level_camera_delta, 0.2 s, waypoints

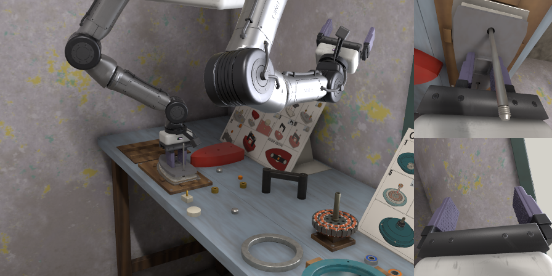R 347 182 1262, 45 -62 64, 86 12 -49, 94. L -92 638 1533, 0 100 0, -86 0 -50, 29. Base. Camera 696, 0 34 94, 100 -1 0

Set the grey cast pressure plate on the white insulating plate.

R500500500 L500501501500500500490 B500500500
